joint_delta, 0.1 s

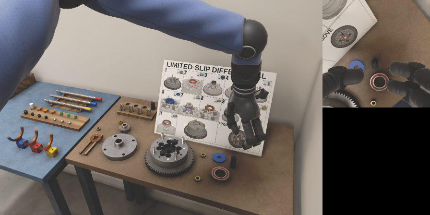R joints 118 26 103 90 60 22 -38, 460 -954 933, 1 -7 -100, -99 -13 0, 35, tips 0 -30 159, 15 28 161, -15 27 160. Torso joints 617. Base. Camera -131 -588 1524, 81 -15 -57, -22 -97 -6

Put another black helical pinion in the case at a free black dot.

R511524507465525547519501t500500500i500500500m500500500 B500500500
